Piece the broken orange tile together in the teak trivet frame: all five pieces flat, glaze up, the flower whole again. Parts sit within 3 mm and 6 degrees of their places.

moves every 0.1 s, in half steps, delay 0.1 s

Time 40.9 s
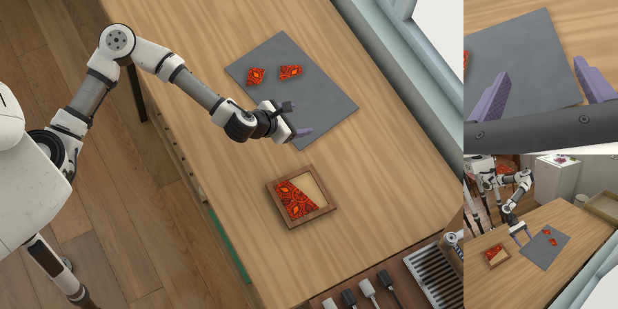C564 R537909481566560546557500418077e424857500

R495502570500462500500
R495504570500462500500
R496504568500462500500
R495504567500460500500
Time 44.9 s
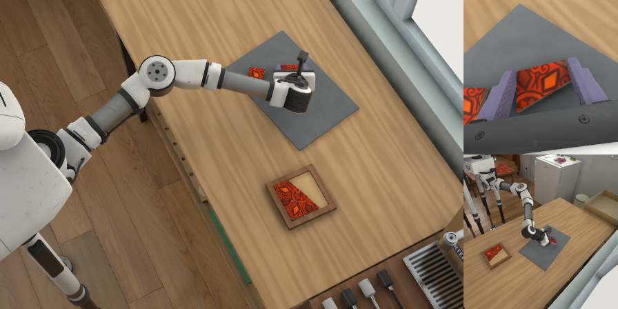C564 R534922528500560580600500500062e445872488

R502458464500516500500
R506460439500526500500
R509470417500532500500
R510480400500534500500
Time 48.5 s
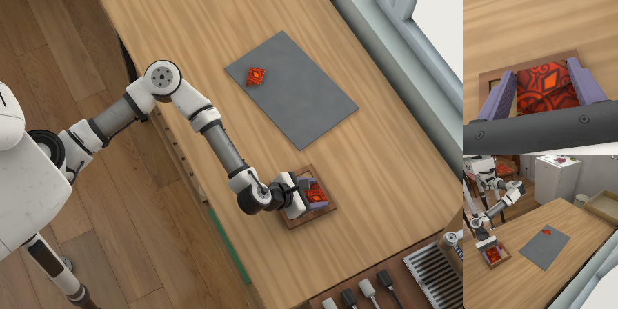C564 R549921429574560531539500408062e451864479

R503506497
R504502495
R503500497
R501500498
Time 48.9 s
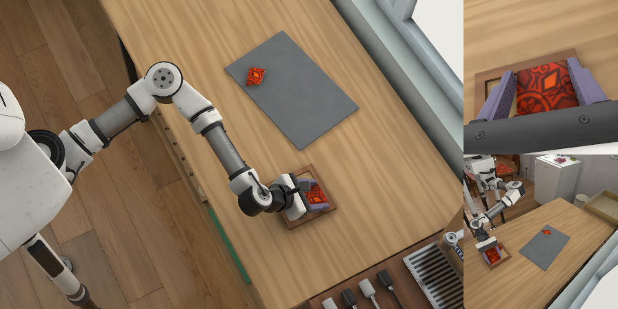C564 R549922429574560531539500408062e452865478

hold
hold
R500500500499500502510
R500500500499500502507
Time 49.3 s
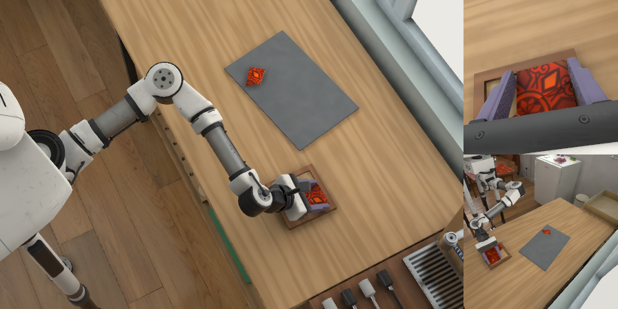C564 R549922428574560531539500408062e452865478

hold
hold
hold
hold
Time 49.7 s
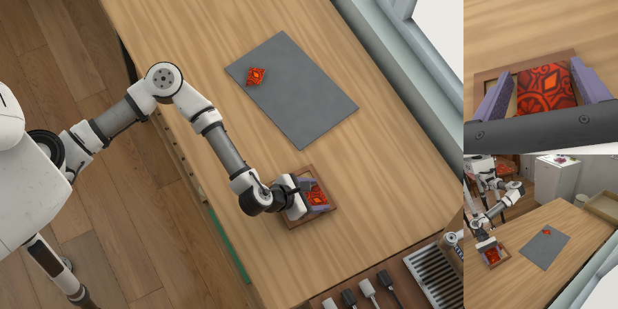C564 R549922428573561531539500408069e452865478

hold
hold
R499490502
R498476506
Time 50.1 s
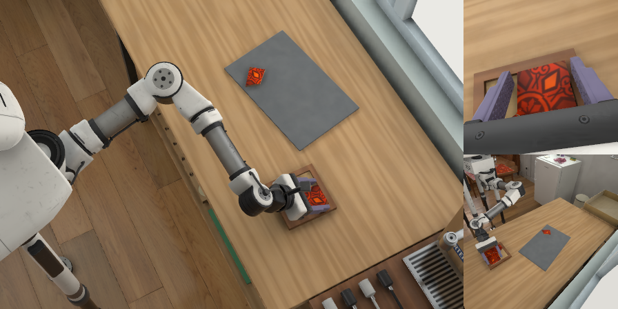C564 R549922428573561531539500408069e452865478

R491462519
R484456537
R473460561e452466543
R465470586500498500500
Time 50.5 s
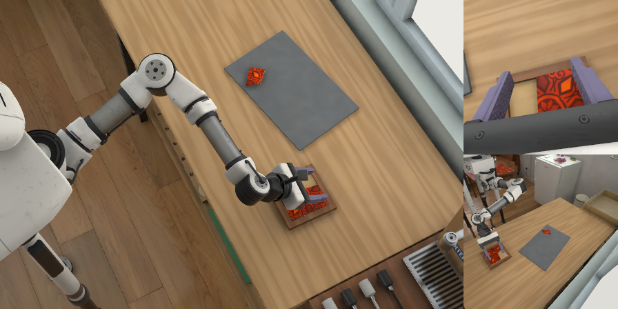C564 R547914434573561531539500408069e448861482

R460480598500496500500
R457488601500498500503
R457494601500498500500
R459496602502498501504e420488549
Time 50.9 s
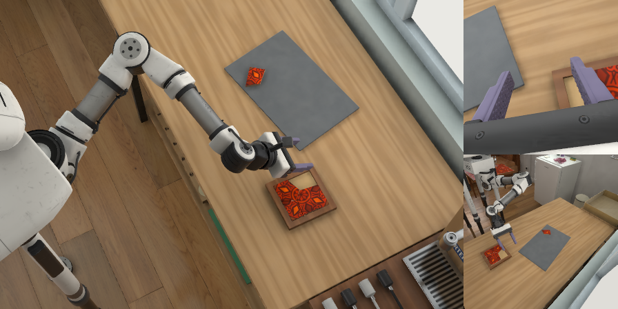C564 R537910455573560532541500409071e433857495

R457498601e416486544
R457500601499498502500e416496541
R457500604e416500535
R456502602500496500503e420498528
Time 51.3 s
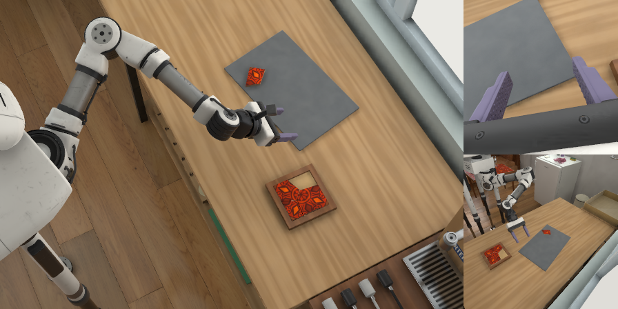C564 R528909477572561533542500409073e414855505

R457502601e419500525
R457504601e422502519
R457508601500498500500e426504515
R457512601e431508512
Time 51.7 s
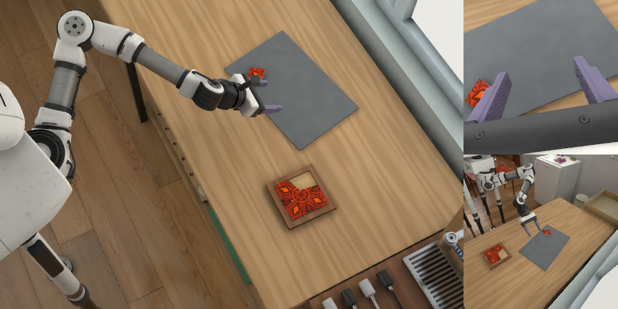C564 R518910498572561534543500410076e397855510

R458516596500498500500e438512510
R463522588500498500500e449510506
R472528566e466516505
R480534544499498502500
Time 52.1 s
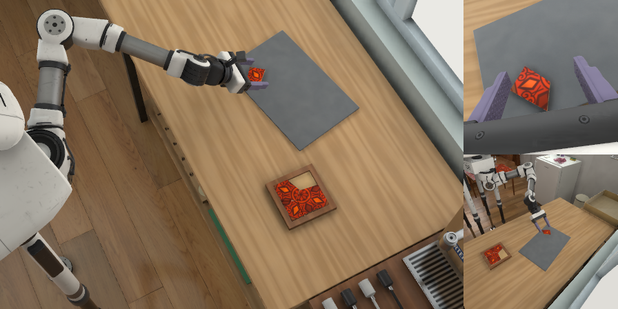C564 R509914518571561535545500411076e383857512

R492528522
R496518510
R499510502
hold
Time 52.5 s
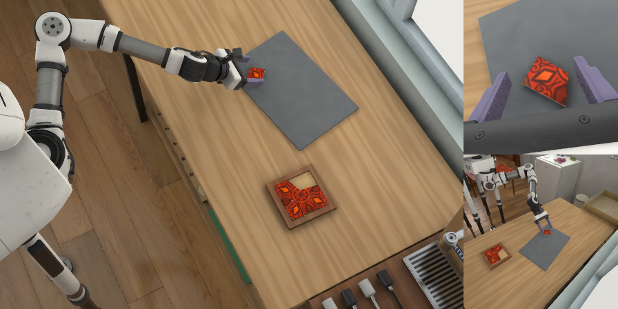C564 R507919522571561535545500411076e380861513

hold
hold
R504506501503500500500
R509512502
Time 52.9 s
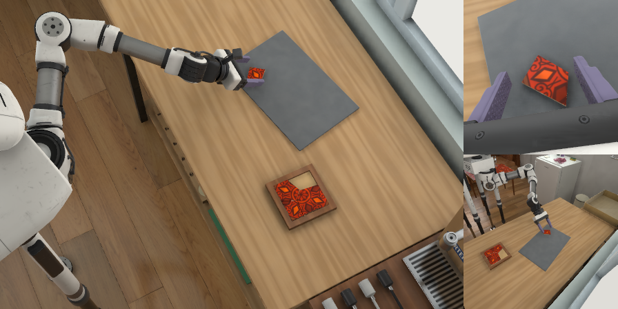C564 R507919522571561536545500411076e380861513

R509516502
R506514500
R503510500
R500508500
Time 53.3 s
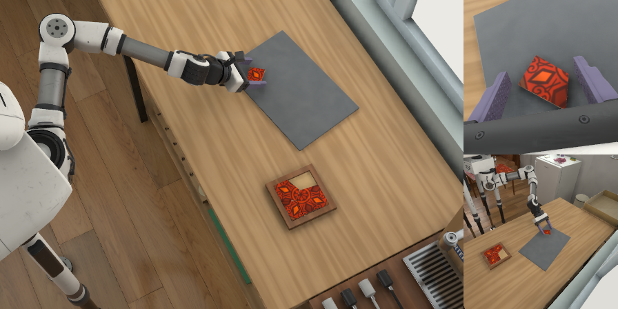C564 R509922522571561536545501411076e382864514

hold
R500502500
R500500500500500500479
hold
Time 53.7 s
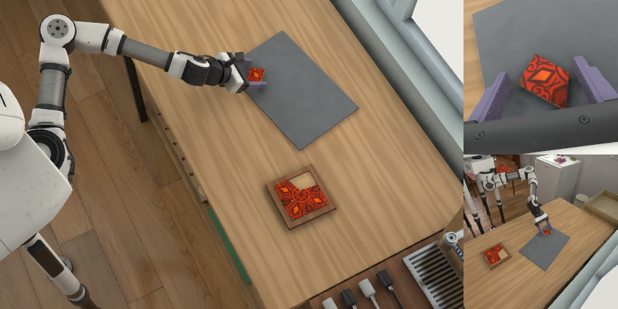C564 R509923522571561536545501411076e382865514

hold
hold
hold
hold
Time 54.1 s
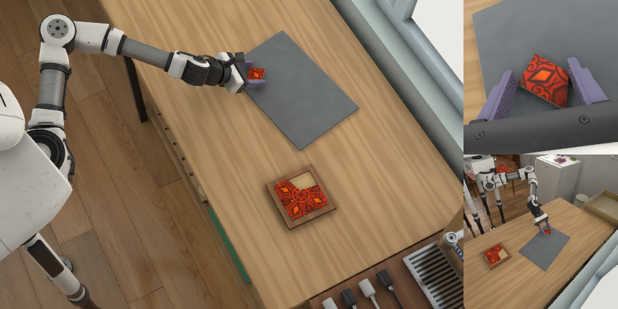C564 R509923522571561536545501411062e382865514

R500500500500500500492
hold
hold
R500490500
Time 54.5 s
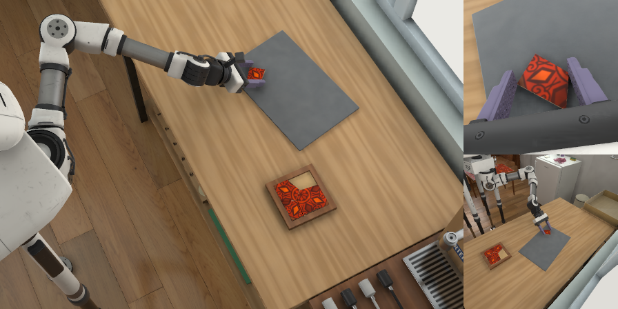C564 R509923522571561536545501411062e382865514

R503478497500502500500
R505464486500508500500e499466492
R512454471500514500500e499456489
R522456445500524500500e508460488
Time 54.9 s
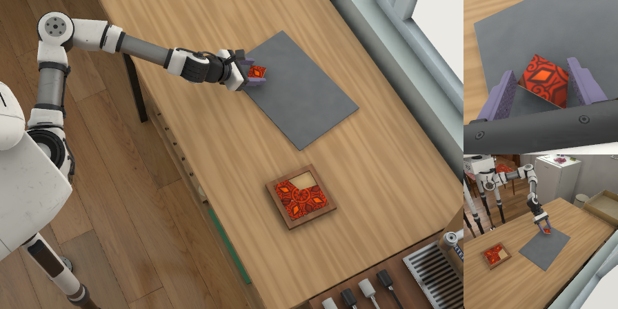C564 R510918520572561533542501409062e382861513

R530466420500530500500e514486496
R536478407500532500500e521510503
R539486404500532500500e531508501
R537492403500532500500e538498496
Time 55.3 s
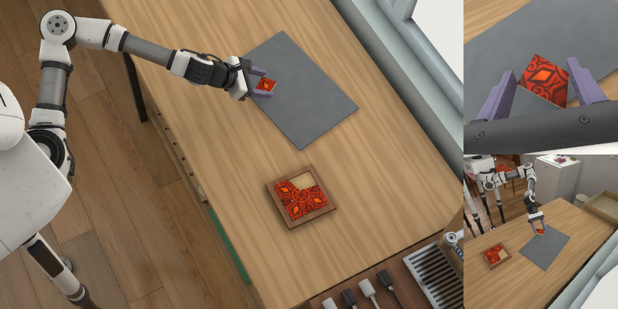C564 R517911503577561517521501402062e385857512

R537494403500532500500e543492493
R537498403500530500500e548494491
R539500401498528499500e552496489
R539500401498528499500
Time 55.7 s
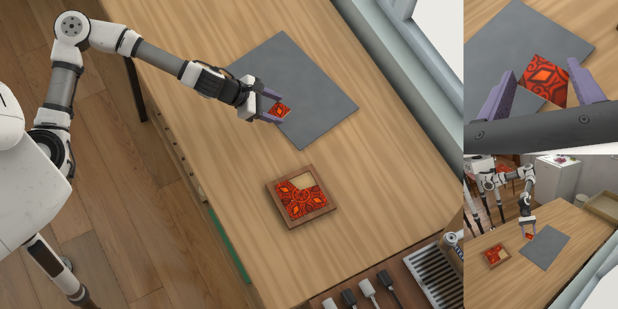C564 R525910482579561499498501400062e394856511

R537502403500530500500
R535504403500530500500
R536508404500530500500
R535512408500530500500e558510482
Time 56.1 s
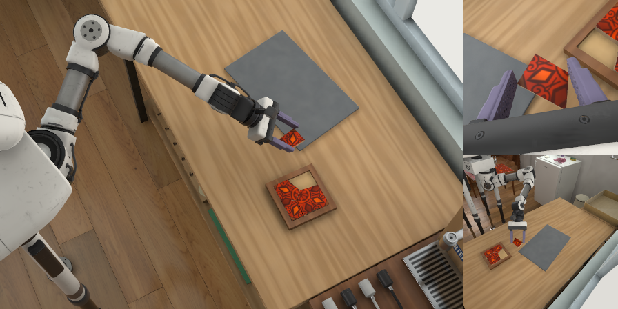C564 R534911461577561482476501403062e406857508

R533518417500528500500
R524524436500524500500
R516528458500518500500
R507524480500510500500
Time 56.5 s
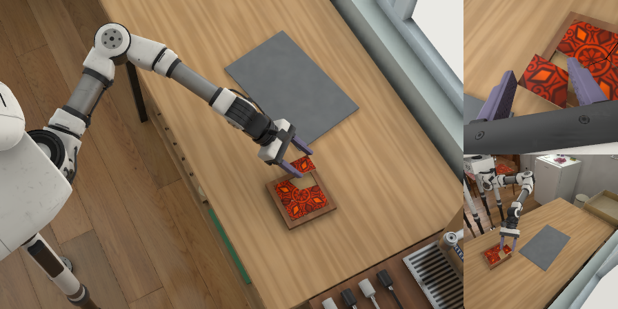C564 R540915445572561467458501409062e419861504

R501516493
R500508500
hold
hold
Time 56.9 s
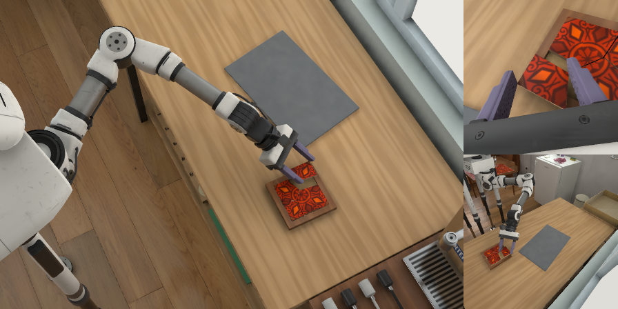C564 R541919443571561465455501411062e421864504

hold
R501500493
R502500486
R501502480
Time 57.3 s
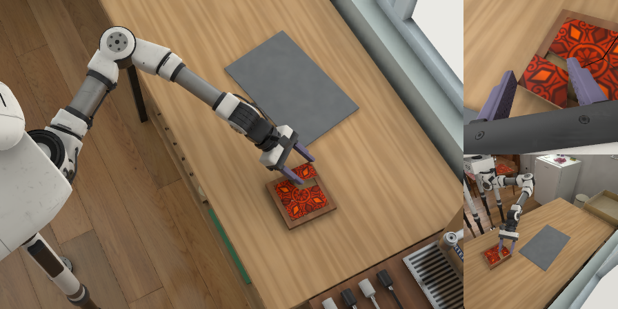C564 R541919442571561465455501411062e421864504

R501502480
R500504484
R499504492
R501506496
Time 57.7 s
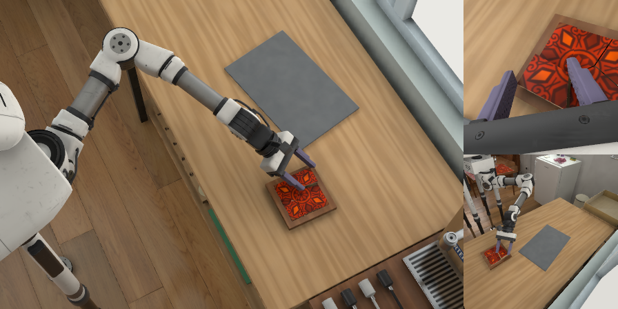C564 R541919439571561465456501410062e423864503

R501508498
R500506500
R500504500
hold
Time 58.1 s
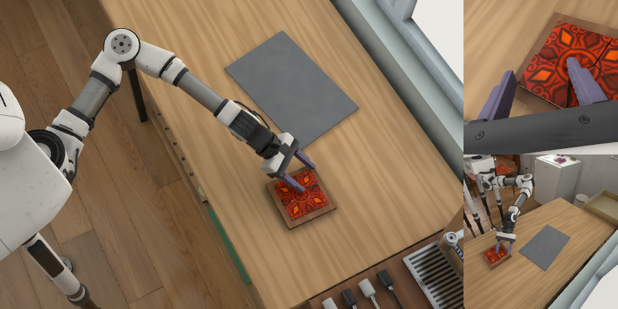C564 R541921439571561465455501410062e424864503

R498502499
R498502499
hold
hold
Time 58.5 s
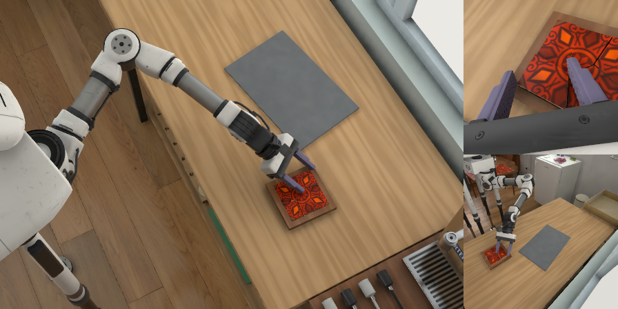C564 R541921438571561465455501410062e424865503

R500500500500500500510
R500500500500500500507
hold
hold
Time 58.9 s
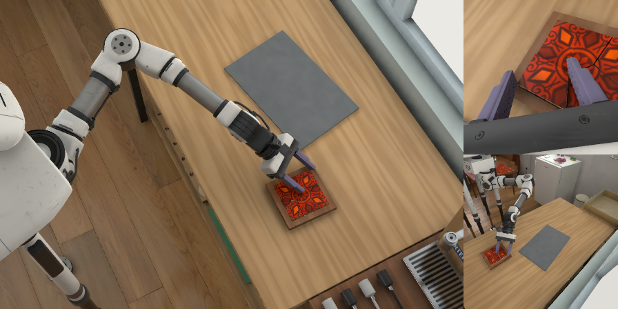C564 R541921438571561465455501410064e424865503

hold
hold
hold
hold
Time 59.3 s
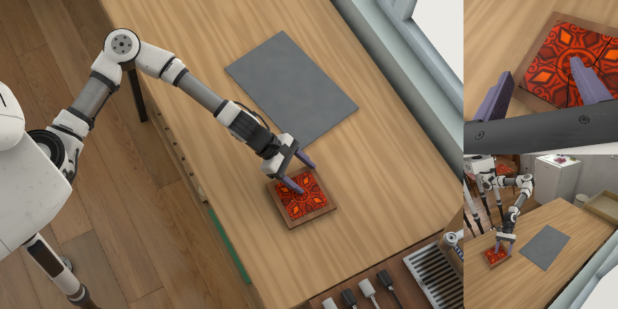C564 R541921438571561465455501410069e424865503

R500492500
R497480500500500500540
R494464500500500500540
R490450502500500500540
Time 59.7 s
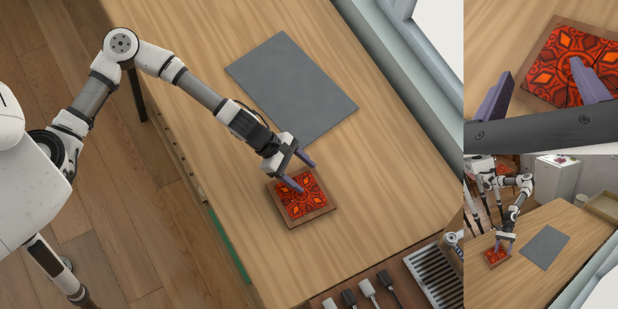C564 R541918438571561465455501410069e423864503

R476436506500500500536e469462505
R461428508e455456509
R447432509e444460512
R440442511e439486521
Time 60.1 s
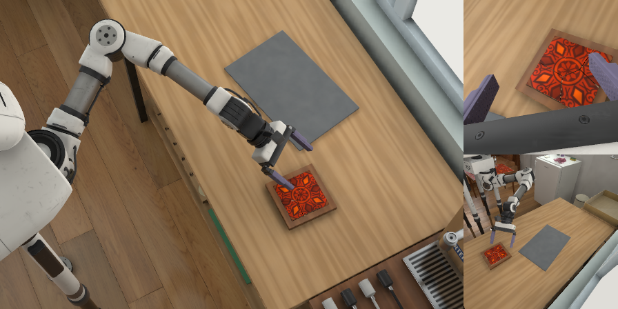C564 R534904440571561465456501410110e417856504

R443454511e444510525
R450466512
R461478508
R472486505
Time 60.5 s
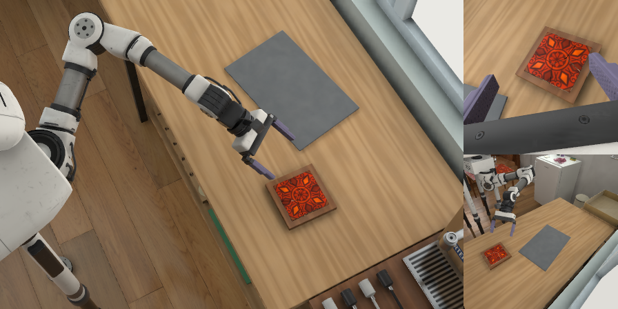C564 R523895442571561465456501410110e405855508

R486492501
hold
hold
hold
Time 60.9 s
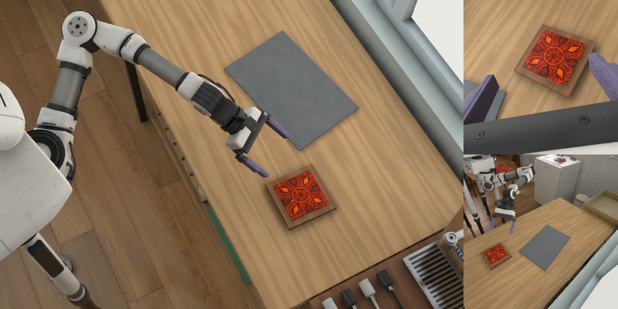C564 R520894442571561465455501410110e401854508

hold
hold
hold
hold
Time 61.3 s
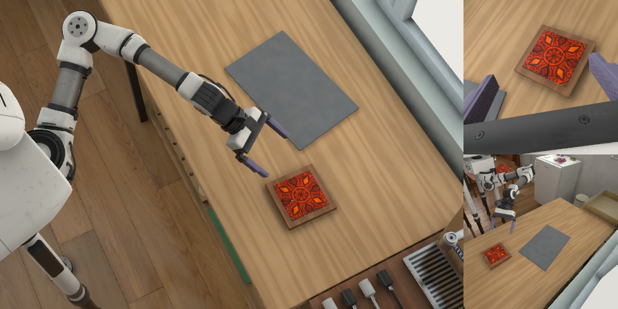C564 R520894442571561465455501410110e401854508

hold
hold
hold
hold
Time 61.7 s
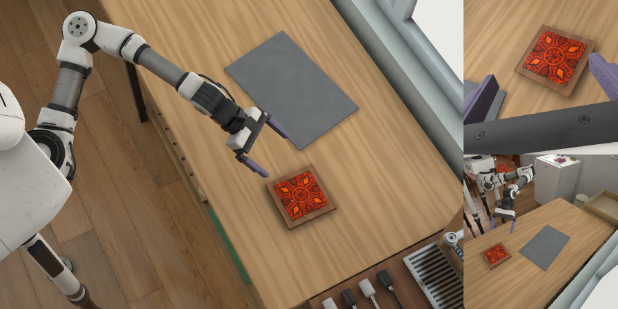C564 R520894442571561465455501410110e401854508

hold
hold
hold
hold
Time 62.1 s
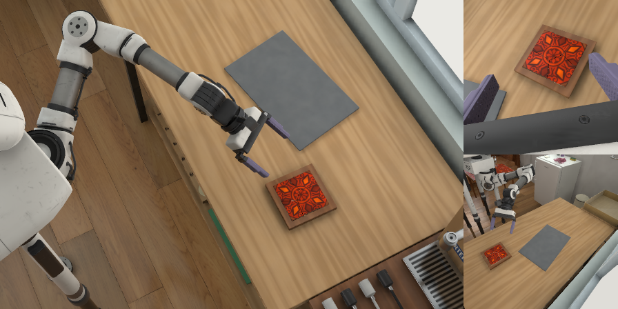C564 R520894442571561465455501410110e401854508

done
